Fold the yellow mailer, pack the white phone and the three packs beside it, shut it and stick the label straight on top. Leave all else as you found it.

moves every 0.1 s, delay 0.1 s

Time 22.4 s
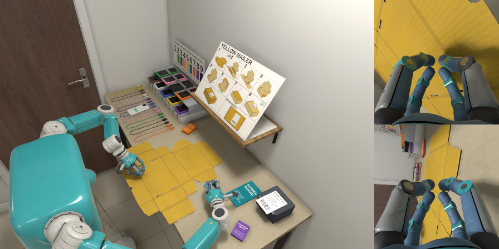C540 R530746430492520598444580478012t500487623i513500623m500513623r487500623e480733329 L442752449555582484425540448013t500513623i512500623m500487623r487500623e387717524

R501502506504504507500 L499513494499503500500
R500502505 L500515499
R499501504 L502513501
R499501503 L503513502
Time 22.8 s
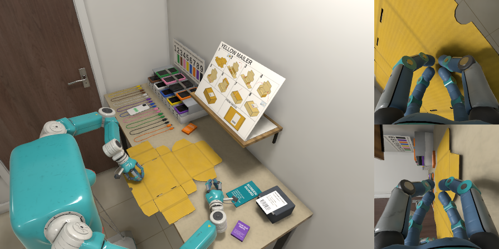C540 R531747432496514599435575487012t500487623i513500623m500513623r487500623e479735331 L442758446554582481422540451012t500513623i512500623m500487623r488500623e386721524

R499501503 L504512502
L502507502r497500501
R499499500
Lr496500501
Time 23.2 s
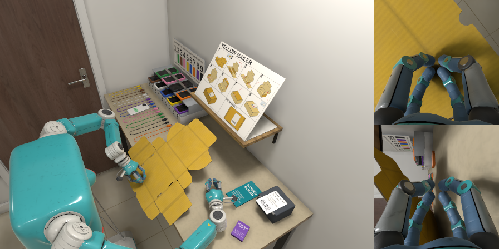C540 R531748433495514599435575486012t500487623i513500623m500513623r487500623e479735332 L443762447554582481422540451012t500513623i512500623m500487623r489500622e385723524

Lr496500502
Lr495500502
R498499505 Lr495500503
R494499520
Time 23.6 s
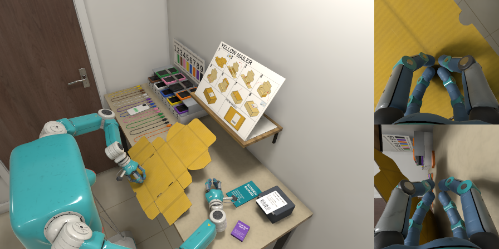C540 R531748433496514599435575486012t500487623i513500623m500513623r487500623e479735333 L443762447554582481422540452012t500513623i512500623m500487623r489500622e385723524

R489499535500499500500 Lr494500503
R487499542500498500500
R486499541 Lr493500503
R484499539
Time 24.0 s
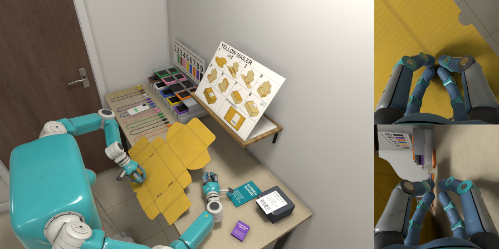C540 R527748448493514599435575485012t500487623i513500623m500513623r487500623e479735345 L443762447554582481422540451012t500513623i512500623m500487623r489500622e385723524

R482498539
R481498538500500500500 Lr492500503
R483498534 L502495500500500498500
R490499519 L507481503498499491500r492500503
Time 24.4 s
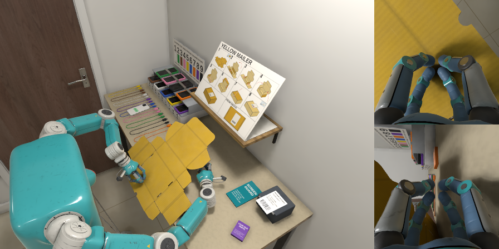C540 R519748465493514599436575485012t500487623i513500623m500513623r487500623e478734356 L443762447554582481422540451012t500513623i512500623m500487623r488500623e385722524

L512471506495498485500
L515476508494498483500r499500500
R499498499 L516488509494499483500r504500498
L516498509495500483500r505500498
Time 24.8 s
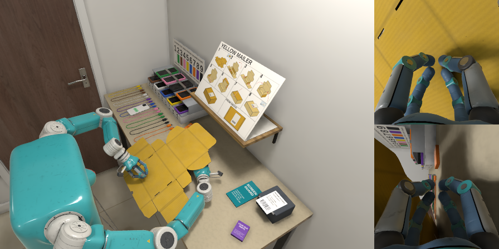C540 R518748468493514599435575485012t500487623i513500623m500513623r487500623e477734357 L449752450570568478433552446012t500513623i512500623m500487623r482500625e378724527

L513506507496500485500e475527499
L508512503497500489500e471545487
L504515500498501493500r501500500e462566470
R500496500501497495500 L502514501499500496500e468555470
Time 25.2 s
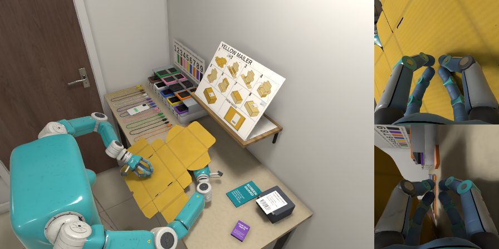C540 R517748468493514599436575485012t500487623i513500623m500513623r487500623e477734357 L454754453582552475444561444012t500513623i512500623m500487623r493500621e365741522

R502494501502493488500 L502512501r491500504e484527483
R503492502502490485500 L502510502r488500505
R503491501502490484500 Lt500503501r486500506
R499488499502490484500 Lt500504502r484500507
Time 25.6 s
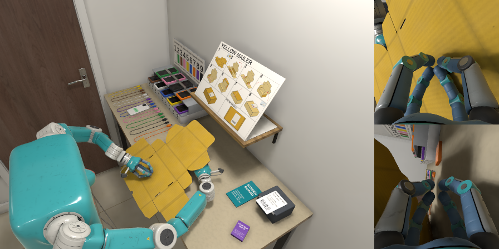C540 R518745468485513598451585481012t500487623i513500623m500513623r487500623e478731362 L454755452583549474446562443010t500511622i512500623m500487623r496500619e361747518

R496484497502490484500 Lr482500507
R492480495503490484500 Lt500504502r480500507
R489478493503490485500 Lt500505502r478500508
R486479491504490485500 Lr476500508
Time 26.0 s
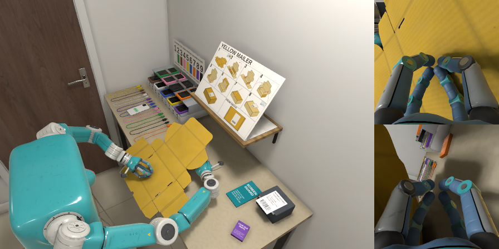C540 R515738466474513596476595480012t500487623i513500623m500513623r487500623e480727362 L454755452584548474446562443011t500511622i512500623m500487623r496500619e361747518

R485480490505490485500 Lt500506503r474500508
R484482490505490485500 Lr472500509
R483482490505490485500 Lr470500509
R482484489506491486500 Lt500507503r468500509
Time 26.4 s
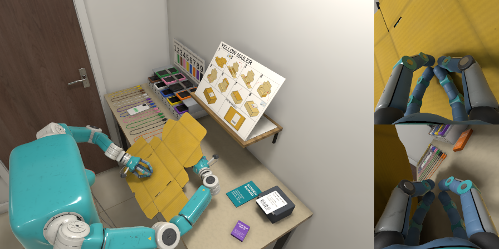C540 R507730462463514592500599485012t500487623i513500623m500513623r487500623e481727356 L454755452584548474446563443011t500511622i512500623m500487623r496500619e361748518

R481486488507491485500 Lr466500509
R480489489507491485500 Lt500507503r464500509
R480490489508492485500 Lt500506503r462500509
R480491489508493485500 Lr460500509
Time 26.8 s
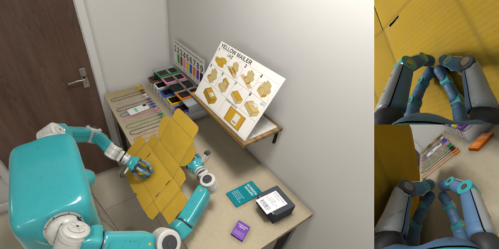C540 R498724456453514587524597497012t500487623i513500623m500513623r488500623e482729351 L453754452584548474447563443015t500515624i512500623m500487623r495500620e361748518

R480493488508494485500 Lr459500509
R479495488508495485500 Lt500497498r458500508
R478498488509496484500r497500501 Lt500495498m500499502r457500508
R478500488509497484500r496500501 Lr456500508
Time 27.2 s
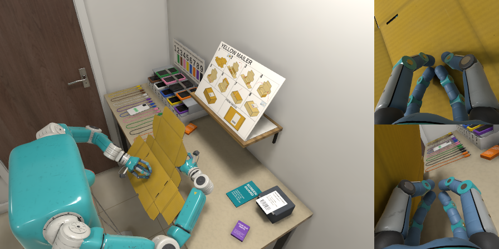C540 R489721450449514585545588512012t500487623i513500623m500513623r489500623e481732344 L453754451584548474446563443015t500517625i512500623m500488622r494500620e361748518

R478501488509498485500 Lm500498502r455500508
R478504487509498485500r495500501 Lm500497502r453500507
R477508486509498484500
R475510486509498484500r494500501 Lm500495503
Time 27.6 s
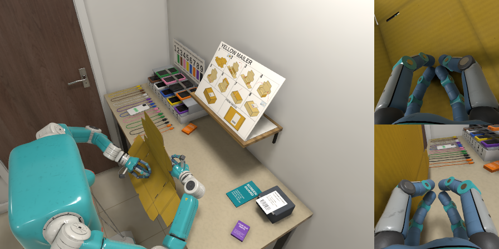C540 R479722444449514585564572526012t500487623i513500623m500513623r489500622e478738336 L452755451584548474446562443010t500513624i512500623m500490622r494500620e361748518

R476511487509498485500r494500502 Lr452500507
R485508491507498490500r494500502 Lm500494503
R495504497 Lr451500508
Lm500498501r452500507
